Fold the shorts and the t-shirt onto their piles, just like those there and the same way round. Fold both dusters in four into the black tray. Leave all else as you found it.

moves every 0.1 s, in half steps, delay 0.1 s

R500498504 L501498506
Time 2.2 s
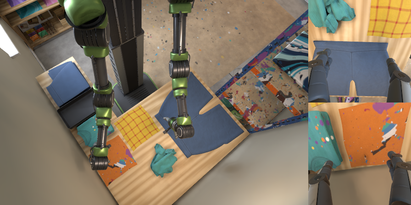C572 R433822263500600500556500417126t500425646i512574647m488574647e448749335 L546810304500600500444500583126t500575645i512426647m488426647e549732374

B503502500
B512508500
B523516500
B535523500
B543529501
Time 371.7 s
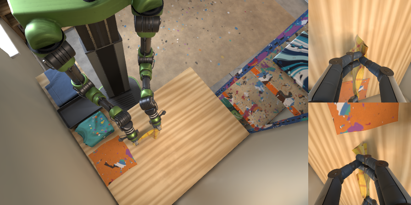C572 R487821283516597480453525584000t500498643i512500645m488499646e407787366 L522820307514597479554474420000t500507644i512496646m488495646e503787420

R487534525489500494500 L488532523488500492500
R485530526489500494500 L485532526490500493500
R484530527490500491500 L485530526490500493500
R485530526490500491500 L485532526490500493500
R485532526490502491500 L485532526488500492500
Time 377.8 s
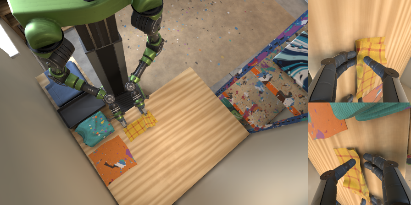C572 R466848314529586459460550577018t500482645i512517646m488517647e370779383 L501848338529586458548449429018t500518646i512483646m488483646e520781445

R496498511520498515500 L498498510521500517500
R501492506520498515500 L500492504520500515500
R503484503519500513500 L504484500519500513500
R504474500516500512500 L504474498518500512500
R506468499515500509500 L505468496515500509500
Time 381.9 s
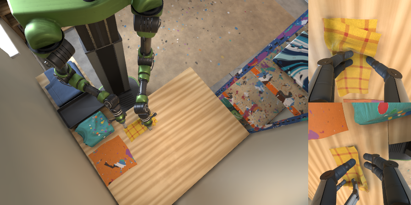C572 R466837315513598483452521585018t500482645i512517646m488517647e378782384 L506848316500600500556500417030t500524646i512477647m488477646e504787418

L530504522
L530502522
L531502521
L531502521
L530502524
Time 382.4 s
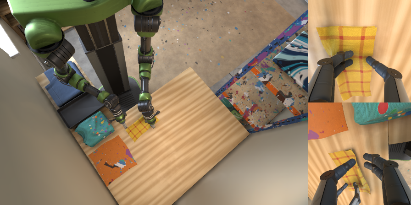C572 R466837315513598483452521585018t500482645i512517646m488517647e378782384 L512848320500600499556500417030t500524646i512477647m488477646e504787422

L528496523498498501500
L527488521496498502500
L523482518494496501500
L520476515494498501500
L515472513494498501500
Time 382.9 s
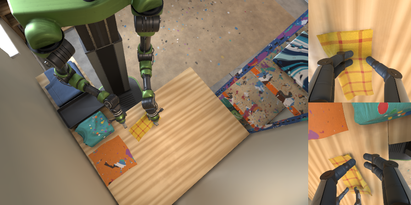C572 R466837315513598483452521585018t500482645i512517646m488517647e378782384 L518847324499600498557499418030t500524646i512477647m488477646e503786427

L512470512495498502500
L512470512
L511470510496498500500
L510474509496498500500
L508480507
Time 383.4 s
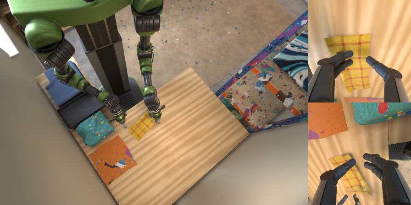C572 R466837315513598483452521585018t500482645i512517646m488517647e378782384 L520840326499600494558496419030t500524646i512477647m488477646e502786430

hold
hold
hold
hold
L513492499498498501500
L524480494498496501500
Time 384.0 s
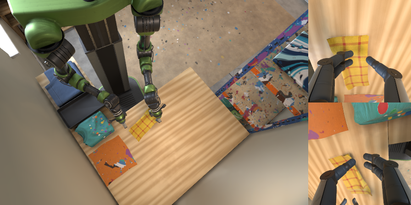C572 R466837315513598483452521585018t500482645i512517646m488517647e378782384 L521838327499600493559495419030t500524646i512477647m488477646e502786432

L541464488497494499500
L554456483497492499500
L562448481497490497500
L565446480497490497500
L565444480497490497500
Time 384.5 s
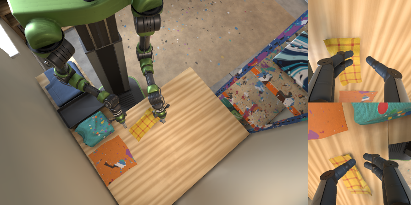C572 R466837315513598483452521585018t500482645i512517646m488517647e378782384 L529830324499600491563493422030t500524646i512477647m488477646e501786427

L565444480496490500500
L564444480496490500500
L566444481495490498500
L565446480497490497500
L564446480497490497500
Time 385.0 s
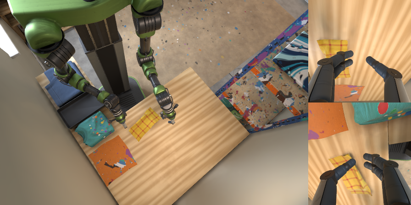C572 R466837315513598483452521585018t500482645i512517646m488517647e378782384 L542818319501599488568490427030t500524646i512477647m488477646e503787418

L554454483497492497500
L543464487497492499500
L526480495
hold
hold
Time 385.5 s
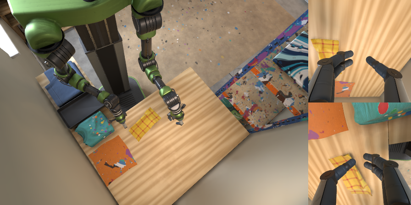C572 R466837315513598483452521585018t500482645i512517646m488517647e378781384 L553809315503599486572488432030t500524646i512477647m488477646e507786410

hold
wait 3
L501502502498500501500
L498502501497496503500
L497502497495494509500
L494502496492490512500
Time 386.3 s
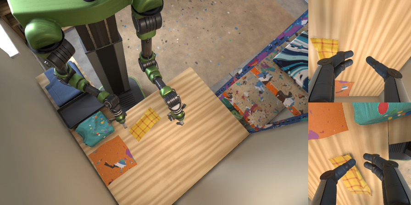C572 R466837315513598483452521585018t500482645i512517646m488517647e378782384 L553809315502599485573488433030t500524646i512477647m488477646e507786410

L492502493489486516500
L489504490487482521500
L486502489485478524500
L485500485483474530500
L486498482482470532500
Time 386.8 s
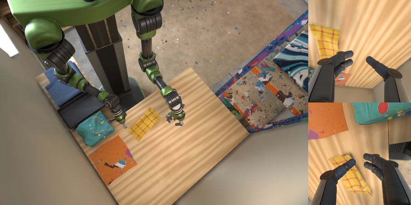C572 R466837315513598483452521585018t500482645i512517646m488517647e378782384 L550809312491597477582494443030t500524646i512477647m488477646e507786409

L486496478479468536500
L485494476479464540500
L486490473476460544500
L490486472476456548500
L492482468475452551500
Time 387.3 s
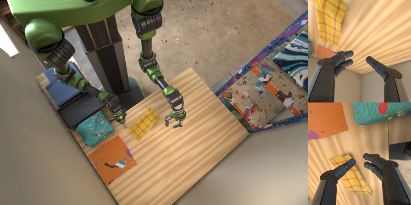C572 R466837315513598483452521585018t500482645i512517646m488517647e378781384 L546807306474587458593511465030t500524646i512477647m488477646e508786409

L499478468474450553500
L505474467474446555500
L511470466473444558500
L520468467473440562500
L528466470474436564500
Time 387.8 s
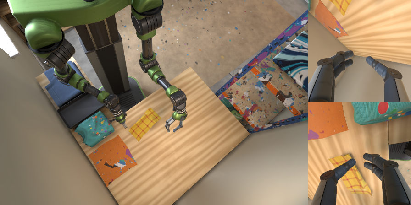C572 R466837315513598483452521585018t500482645i512517646m488517647e378781384 L546801298465563431589545496030t500524646i512477647m488477646e509786408

L539466474476434568500
L547466479476432570500
L556468484475430572500
L565472488478428573500
L573478496480426577500
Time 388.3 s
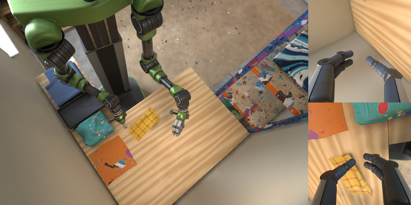C572 R466837315513598483452521585018t500482645i512517646m488517647e378781384 L555793292481534408552583520030t500524646i512477647m488477646e510786408

L579484504482424578500
L580492512483424580500
L581500520486422581500
L580510528487422583500
L579520535489422584500
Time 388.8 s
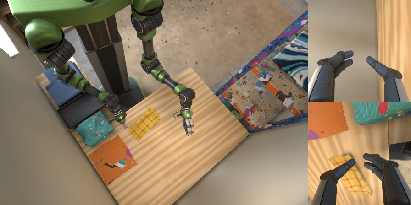C572 R466837315513598483452521585018t500482645i512517646m488517647e378781384 L572790293519522404486597519030t500524646i512477647m488477646e512786407

L572528542492424585500
L565536548494426584500
L556540552496426583500
L546544549498428580500
L534542546501428576500
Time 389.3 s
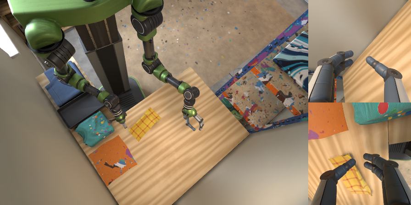C572 R466837315513598483452521585018t500482645i512517646m488517647e378781384 L586797302550539422429570490030t500524646i512477647m488477646e514786407

L524542540503430571500
L515536533505432566500
L508532527505434559500
L500526520505436555500
L494522516505438550500
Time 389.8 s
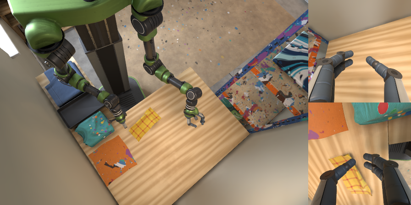C572 R466837315513598483452521585018t500482645i512517646m488517647e378781384 L590805310555567451418532452030t500524646i512477647m488477646e516785405

L487518510504440549500
L484516507503442547500
L478512505503444545500
L475510503502446543500
L471508500501448541500
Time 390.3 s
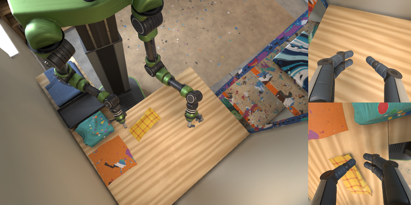C572 R466837315513598483452521585018t500482645i512517646m488517647e378781384 L587808312544586475439509421030t500524646i512477647m488477646e519784401

L471506498500452539500
L469502494499456538500
L471500493498458536500
L472500491498460534500
L471498489499464531500
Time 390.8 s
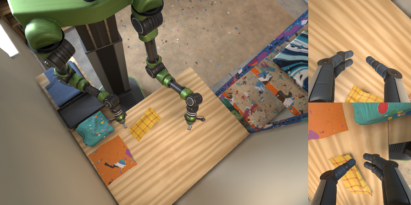C572 R466837315513598483452521585018t500482645i512517646m488517647e378781384 L580809311525596487468496405030t500524646i512477647m488477646e520783398

L473498488498468529500
L475496489498470525500
L478498490499474522500
L481496491497478519500
L483496492498482516500
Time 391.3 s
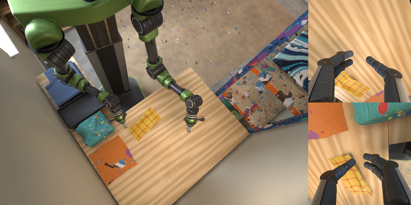C572 R466837315513598483452521585018t500482645i512517646m488517647e378781384 L574808308508599490492491401030t500524646i512477647m488477646e521783396

L488496492498484514500
L490498493499488512500
L494500496499492507500
L497500499500494504500
hold
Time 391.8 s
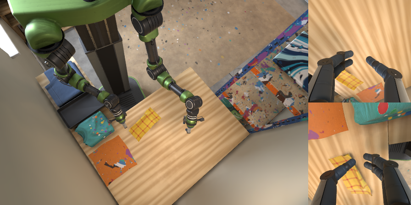C572 R466837315513598483452521585018t500482645i512517646m488517647e378781384 L571808306501599490502490401030t500524646i512477647m488477646e522782395

hold
hold
R509498505502506499500t500494500i500506500m500506500
R516494506504514498500t500492500i500508500m500508500
R527490506507526497500
R535488504509536496500
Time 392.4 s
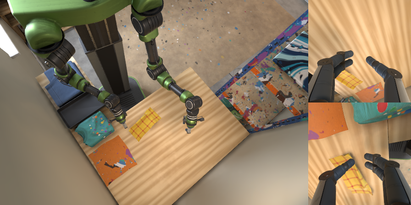C572 R466836315513598484455521587025t500478645i512521646m488521647e378782383 L571807306500599490504490401030t500524646i512477647m488477646e522782394

R541488504508542494500
R544488505508542494500
R544490506510542493500
R544492506511542495500
R544494506511544495500
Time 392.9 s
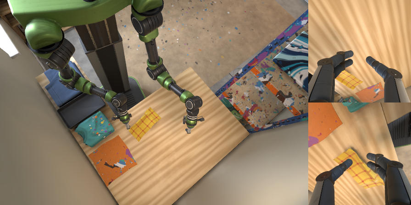C572 R474833315513598486481516597033t500474645i512525646m488525647e387785376 L571807306500599490504490401030t500524646i512477647m488477646e522782394

R544496506511542495500
R544498506511542495500
R544500506509542496500
R544502506507544497500
R544504506508544499500
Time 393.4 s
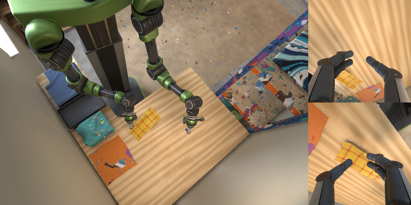C572 R483833316514599490512508599033t500474645i512525646m488525647e399787370 L571807306500599490503490401030t500524646i512477647m488477646e522782394

R544508506508544499500
R544510506508544499500
R544512506509544500500
R544512506509542500500
R545514508510542498500
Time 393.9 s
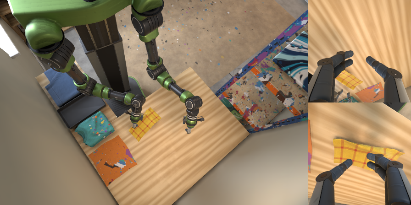C572 R492834317512599492543502590033t500474645i512525646m488525647e414786366 L571807306500599490503490401030t500524646i512477647m488477646e522782394

R543516509508542499500
R538516507508536499500
R531514506506528499500
R520508504504518500500
hold
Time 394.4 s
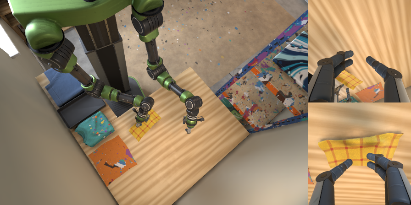C572 R500837318511599495566497575033t500474645i512525646m488525647e426784362 L571807306500599490503490401030t500524646i512477647m488477646e522782395

R503502503500502500500
R501502502
hold
hold
hold
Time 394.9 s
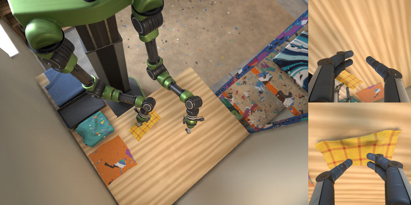C572 R502837318511599495569496572033t500474645i512525646m488525647e428783361 L571807306500599490503490401030t500524646i512477647m488477646e522782395

R501506502501500502500t500496500i500504500m500504500
R503512501t500495500i500505500m500505500
R503520501502502505500
R504526500502502505500
R504528500503502507500
R504530500503502507500
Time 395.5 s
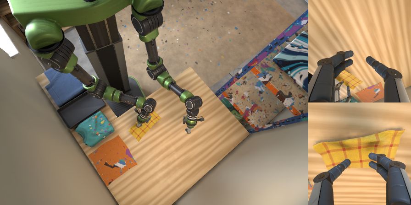C572 R502840318508600496570497572043t500469645i512530647m488530647e429783361 L571807306500599490503490401030t500524646i512477647m488477646e522782395

R504530500504502509500
R504530498503502507500
R504526498502502505500
R503520501501502506500
R503512501
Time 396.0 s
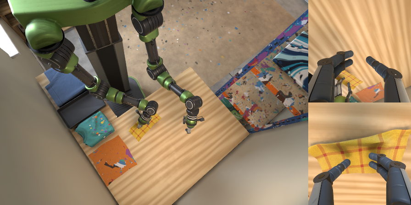C572 R502846318503600499571499571043t500469645i512530647m488530647e433782359 L571807306500599490503490401030t500524646i512477647m488477646e522782395

hold
R501504502500500500500
hold
hold
hold
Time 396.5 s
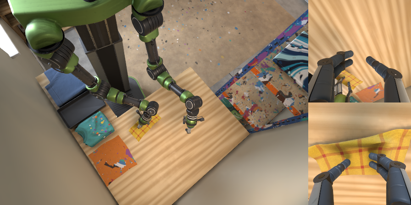C572 R502847318501600499571500570043t500469645i512530647m488530647e435781359 L571807306500599490503490401030t500524646i512477647m488477646e522782395

hold
R502506504
R502508504
R503510501
R503510501
R501510502
R501512502
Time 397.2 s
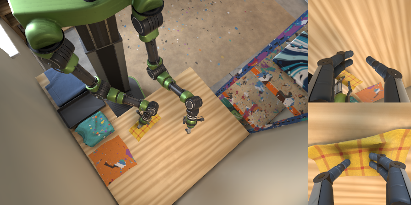C572 R502848318501600499571500570043t500469645i512530647m488530647e435781359 L571807306500599490503490401030t500524646i512477647m488477646e522782395

R501512502
R501512502
R501510502
R501502502
hold
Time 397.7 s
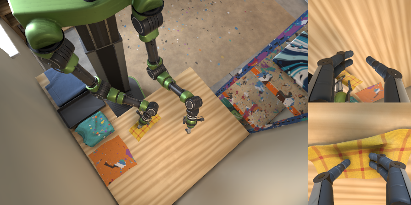C572 R502850318502600499571500570043t500469645i512530646m488530647e435781358 L571807306500599490503490401030t500524646i512477647m488477646e522782395

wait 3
Rm500501499
hold
hold
R502506504
R502508504
R501510502i500501501m500500501
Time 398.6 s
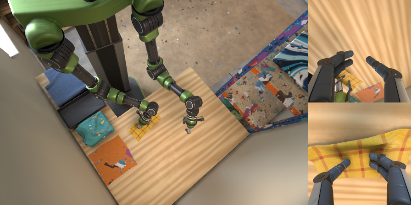C572 R502850318501600499571500570044t500469645i512530646m488530646e435781359 L571807306500599490503490401030t500524646i512477647m488477646e522782395

R501512502
R501510502
hold
R501508502
Rt500500501i500502501
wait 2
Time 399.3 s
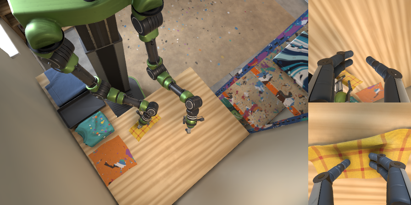C572 R502850318501600499571500570043t500469646i512530647m488530647e435781358 L571807306500599490503490401030t500524646i512477647m488477646e522782394

hold
Rt500505500i500496501m500495500
Ri500495500
Rt500506500m500495500
R501508502t500506500i500494500m500495500
Rt500506500i500495500m500495500
Rt500506500i500495500m500495500
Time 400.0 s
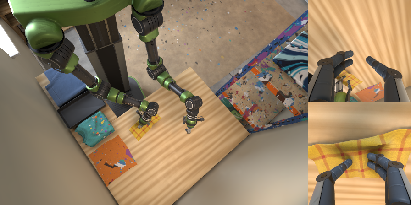C572 R502850317501600499571500570033t500475646i512525647m488525647e435781358 L571807306500599490503490401030t500524646i512477647m488477646e522782394

Rt500506500i500495500m500495500
Rt500505500i500495500m500495500
Rt500505500i500495500m500495500
Rt500505500i500495500m500495500
Rt500505500i500495500m500495500
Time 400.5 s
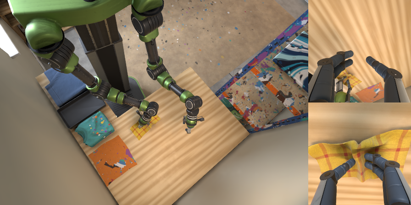C572 R502850317501600499571500570019t500482646i512519646m488518647e435781358 L571807306500599490503490401030t500524646i512477647m488477646e522782395

R499510503t500505500i500495500m500495500
Rt500505500i500495500m500494500
R499508503t500505500i500495500m500494500
Rt500499500i500495500m500494500
Rt500498500i500495500m500494500
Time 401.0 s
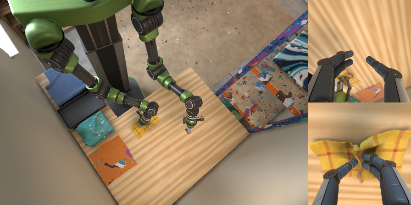C572 R502850317502600498571500570007t500488646i512513647m488512647e435781358 L571807306500599490503490401030t500524646i512477647m488477646e522782394

Ri500495500m500494500
R499510503i500495500m500494499
Ri500495500m500494499
R499508503i500495500m500494499
Ri500496500m500495500
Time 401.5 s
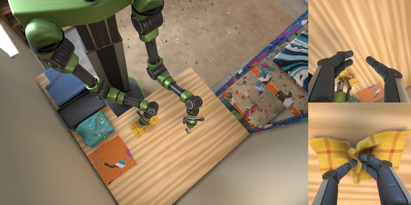C572 R503850318502600499571500570002t500486645i512507646m488504647e435781358 L571807306500599490504490401030t500524646i512477647m488477646e522782395

R499510503i500495500
Ri500495500
Rt500506498i500496498m500495497
R498508501t500516493i500489494m500487493
Rt500525487i500483490m500481489
R499508503t500526486i500482489m500479488
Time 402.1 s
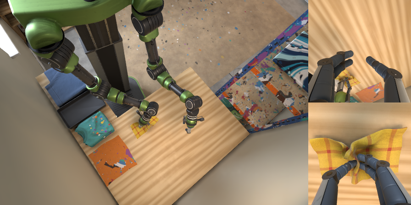C572 R503850317502600499571500570000t500486645i512502646m488502646e435781358 L571807306500599490503490401030t500524646i512477647m488477646e522782394

R499508503i500482490
Rm500480489
hold
hold
R499510503
hold
R499508503
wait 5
R499510503
hold
hold
R499508503
hold
hold
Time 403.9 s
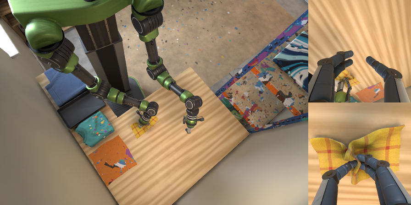C572 R502850317502600498571500570000t500487644i512502645m488502646e435781358 L571807306500599490503490401030t500524646i512477647m488477646e522782394

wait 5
R501498502499500498500
R499492503
R499480503498498496500t500523488
R500468504496498495500
R502460504495498494500
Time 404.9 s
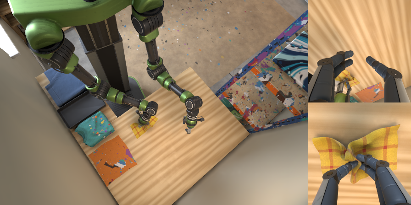C572 R502848317503600498571499571000t500489644i512501645m488501646e434781359 L571807306500599490503490401030t500524646i512477647m488477646e522782394

R502458504495498494500
R501458502
R501458502496498495500
R503458501496498495500
R502458504496496495500
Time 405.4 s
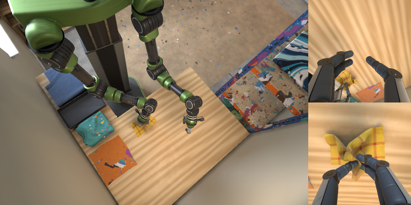C572 R502839317507600495570499572000t500489644i512501645m488501646e431783360 L571807306500599490503490401030t500524646i512477647m488477646e522782395

R502458504496494495500
R500458504495494494500
R499456503495494494500
R499456503495494494500
R499458503494494496500
